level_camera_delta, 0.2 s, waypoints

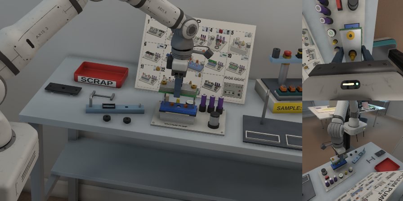R 145 742 1511, 1 100 0, -16 0 -99, 55. Base. Camera 863, 3 46 89, 100 -7 0

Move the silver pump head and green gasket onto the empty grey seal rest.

R461489521500499500492
